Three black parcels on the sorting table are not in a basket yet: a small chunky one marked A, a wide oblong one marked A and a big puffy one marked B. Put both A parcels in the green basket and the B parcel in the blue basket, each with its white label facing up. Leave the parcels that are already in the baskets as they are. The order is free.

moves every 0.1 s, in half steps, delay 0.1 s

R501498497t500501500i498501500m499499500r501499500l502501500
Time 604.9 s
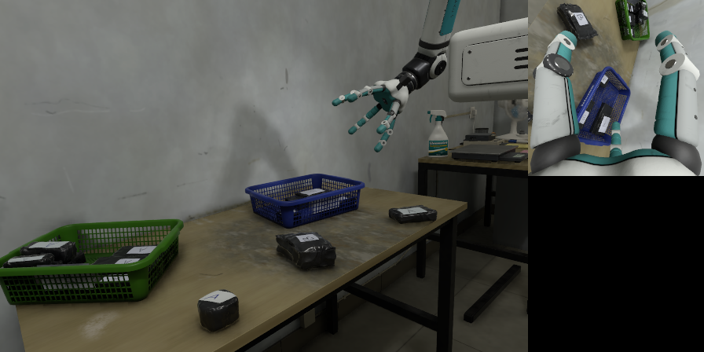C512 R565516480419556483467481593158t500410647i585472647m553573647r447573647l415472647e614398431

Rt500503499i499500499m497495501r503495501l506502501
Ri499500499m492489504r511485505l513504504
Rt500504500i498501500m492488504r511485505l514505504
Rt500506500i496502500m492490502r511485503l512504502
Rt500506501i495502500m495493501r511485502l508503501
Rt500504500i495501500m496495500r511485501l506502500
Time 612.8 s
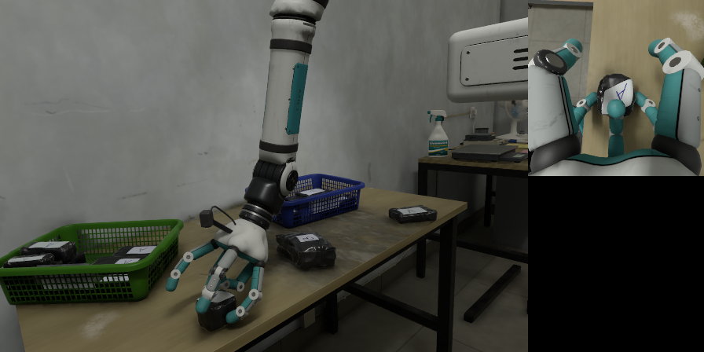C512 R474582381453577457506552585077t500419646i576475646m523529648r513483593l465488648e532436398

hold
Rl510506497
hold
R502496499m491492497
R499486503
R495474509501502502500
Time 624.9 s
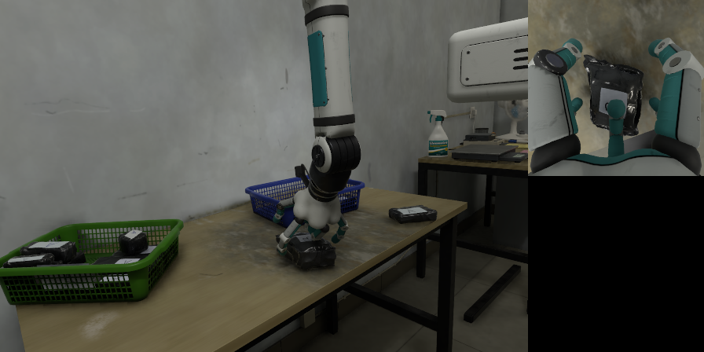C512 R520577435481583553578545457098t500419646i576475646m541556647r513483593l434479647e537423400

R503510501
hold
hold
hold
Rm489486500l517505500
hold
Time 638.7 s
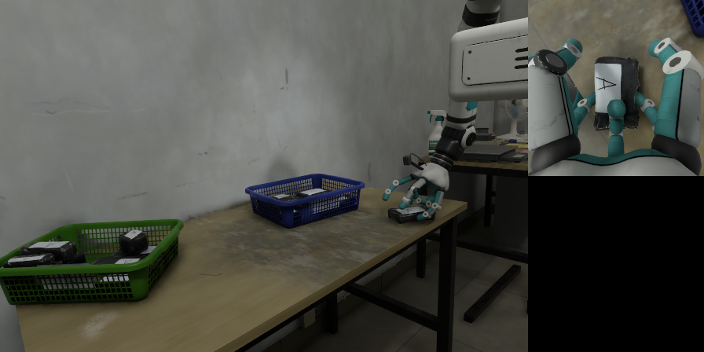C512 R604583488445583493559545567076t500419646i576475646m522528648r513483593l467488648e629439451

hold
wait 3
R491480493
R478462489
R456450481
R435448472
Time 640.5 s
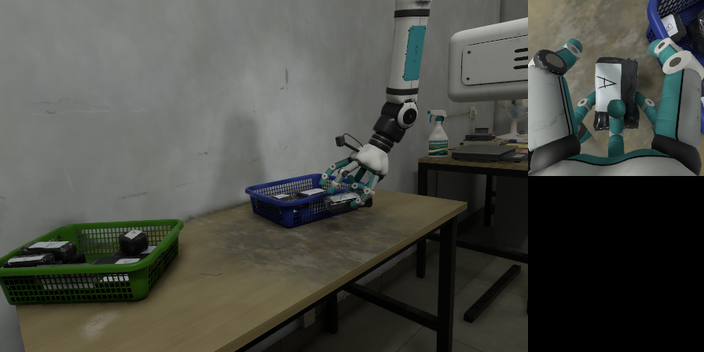C512 R550564467445583497565545562076t500419646i576475646m522528648r513483593l467488648e594414441

R404482459501504502500
R405482458501504502500
R406482460501506502500
R406484460498506501500
R406484460498506501500
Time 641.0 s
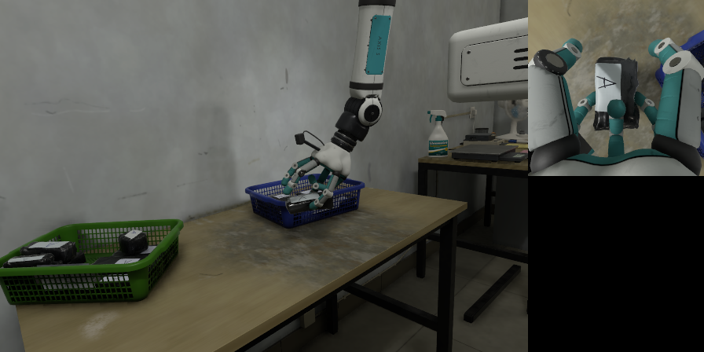C512 R522559457444583501568545558076t500419646i576475646m522528648r513483593l467488648e575410431

R406482460501506502500
R406482460501506502500
R404482461501504502500
R406482460500504500500
R406482460500506500500
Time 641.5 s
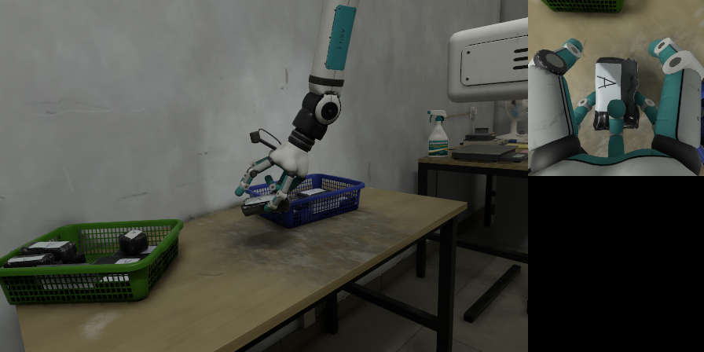C512 R495555446444583503571545555076t500419646i576475646m522528648r513483593l467488648e560409419

R406482460501506502500
R406482460501506502500
R411482462
R419484466500504500500
R432486471
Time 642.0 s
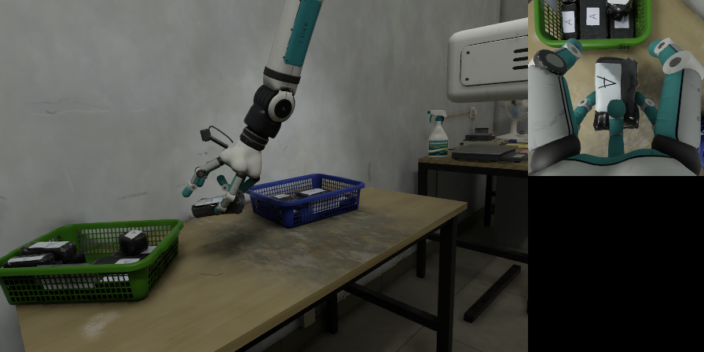C512 R469551436445583506573545551076t500419646i576475646m522528648r513483593l467488648e549410406

R445488477501502502500
R464490485
R477492490
R490494496
hold
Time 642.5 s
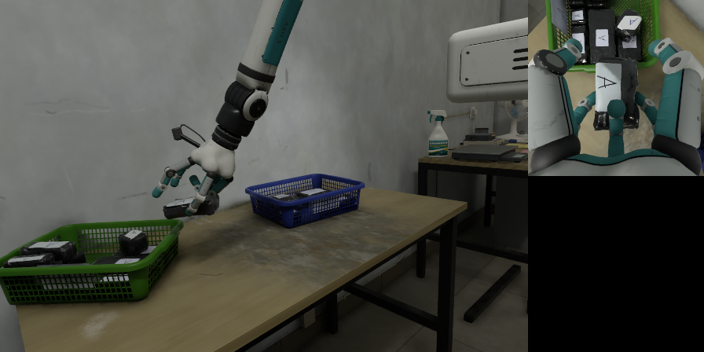C512 R457549432445583507574545550076t500419646i576475646m522528648r513483593l467488648e544413401

hold
hold
hold
R506498500
R509498501
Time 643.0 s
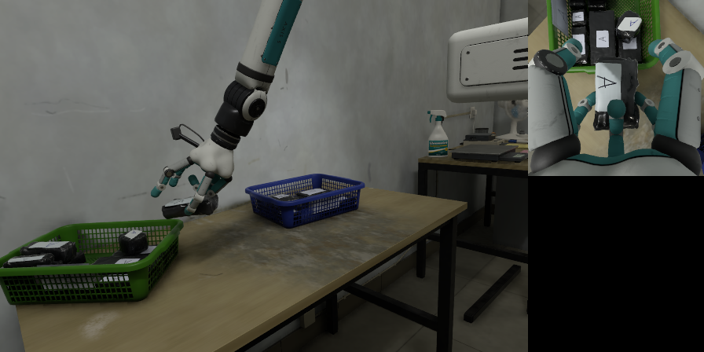C512 R457549432445583507574545550076t500419646i576475646m522528648r513483593l467488648e543413401

hold
hold
hold
hold
hold
hold
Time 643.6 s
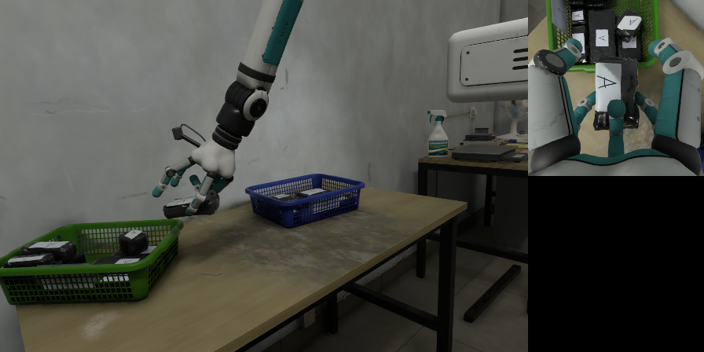C512 R457549432445583507574545550076t500419646i576475646m522528648r513483593l467488648e544413401

hold
hold
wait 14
R479504496
R452514489499500498500
R430524483
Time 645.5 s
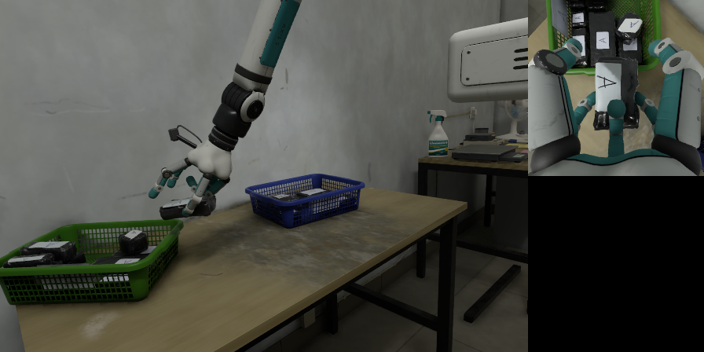C512 R454550431445583507574545550076t500419646i576475646m522528648r513483593l467488648e543414401

R416526480499500503500
R410528480500500506500
R410528480501500508500
R420534483499500509500
R434540486
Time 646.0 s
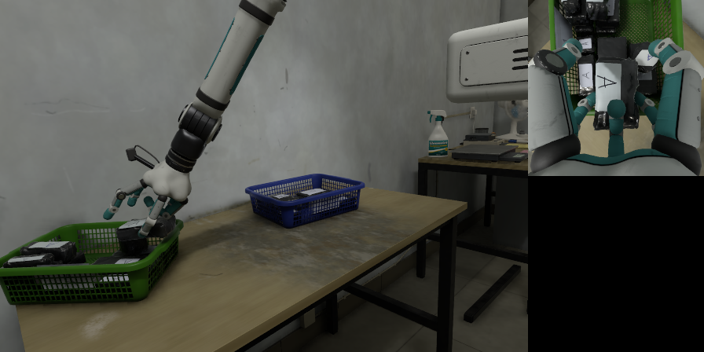C512 R430559426442581507573547550076t500419646i576475646m522528648r513483593l467488648e533431397

R455544490499500503500
R474544493499500498500
R490538497500500496500
R497528499502502495500
R502512499
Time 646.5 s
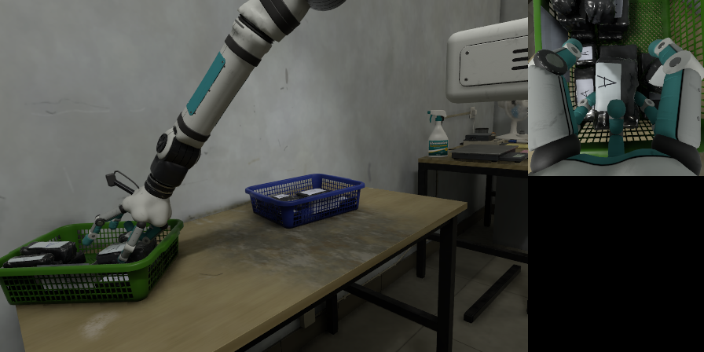C512 R421571424444582507573546550076t500419646i576475646m522528648r513483593l467488648e528450395

hold
hold
hold
hold
Rm503506499l493499499
Rm504507498l492498498
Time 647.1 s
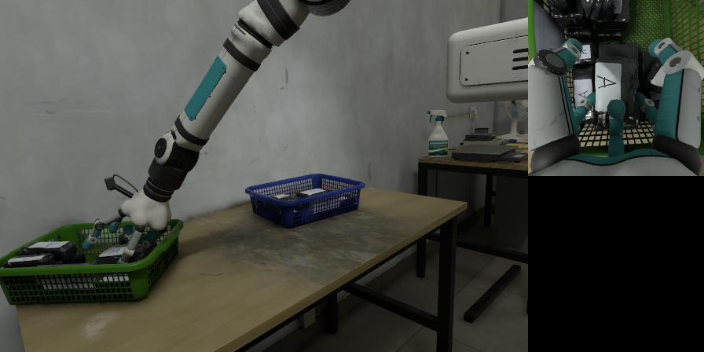C512 R420572424444583507574545550076t500419646i576475646m522528648r513483593l467488648e528452395

Rm504507498l491498498
Rm504506499l493498499
R504498500
Rm502503500
hold
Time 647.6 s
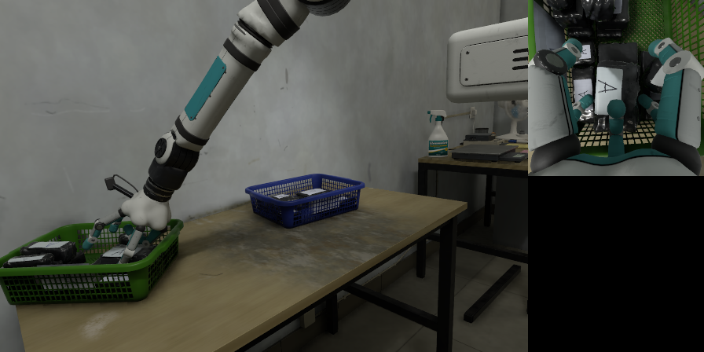C512 R421572424444583507574545550084t500419646i576475646m528539647r513483593l455485646e528452395

Rl499500500
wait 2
R512478497499498503500
R524458495498498505500
R537440491
R549432487500500500500
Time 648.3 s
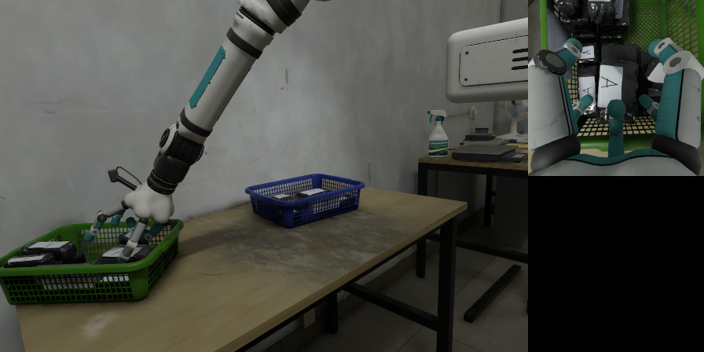C512 R423567424443582506573547550085t500419646i576475646m529539646r513483593l454485646e529447395

R556426484501502497500
R565428480
R572430480501500497500
R573436479500500496500
R572444480
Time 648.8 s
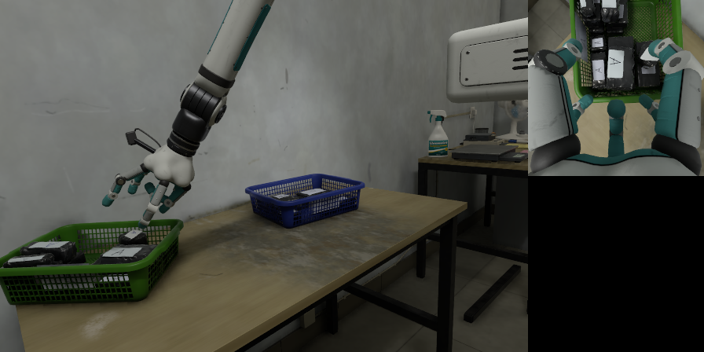C512 R439547419444583508574545550085t500419646i576475646m529539646r513483593l454485646e536420393

R570452480499498498500
R562460483
R552466485
R540474486
R530482490
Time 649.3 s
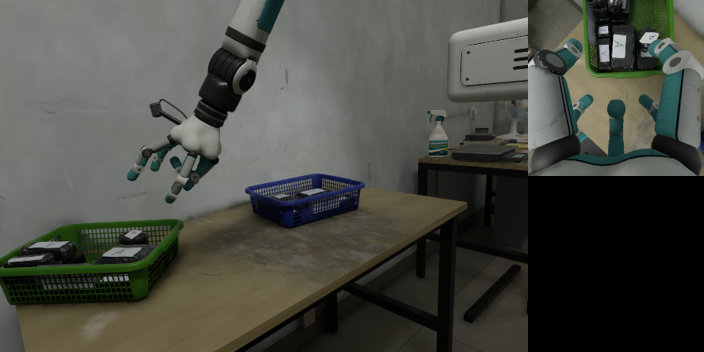C512 R454536415445583507574545550085t500419646i576475646m529539646r513483593l454485646e546403390

R519490494
hold
hold
R504500498501502502500
R504498498
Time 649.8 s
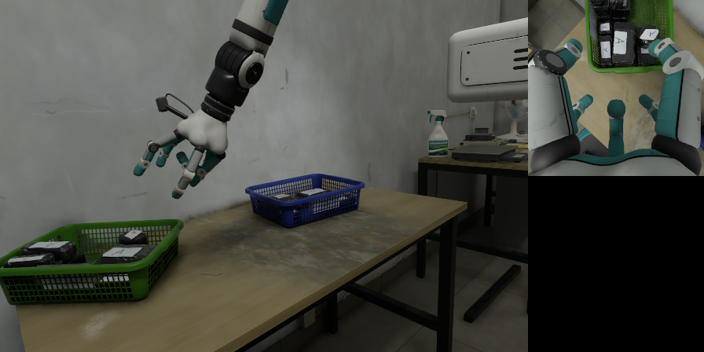C512 R457534414445583507574545550085t500419646i576475646m529539646r513483593l454485646e549400389

R504498498500500500500
hold
R503498501
hold
hold
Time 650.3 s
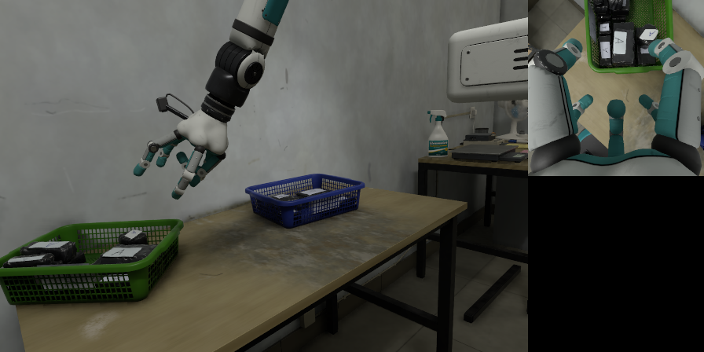C512 R457534414445583507574545550085t500419646i576475646m529539646r513483593l454485646e549400389

hold
hold
hold
hold
hold
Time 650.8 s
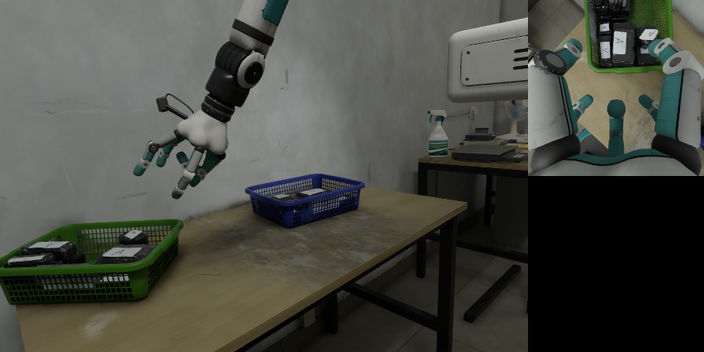C512 R457534414445583507574545550085t500419646i576475646m529539646r513483593l454485646e549400389

hold
hold
hold
hold
hold
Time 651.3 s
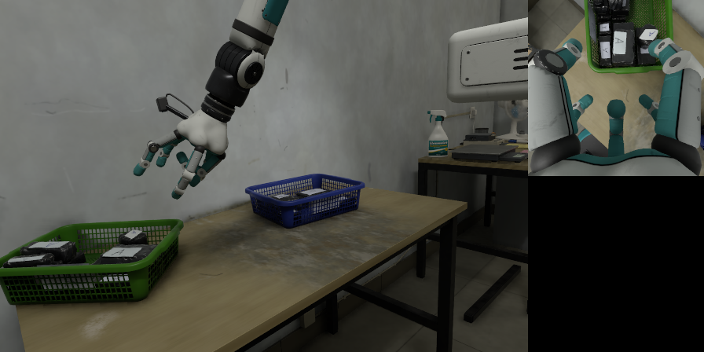C512 R457534414445583507574545550085t500419646i576475646m529539646r513483593l454485646e549400389

done
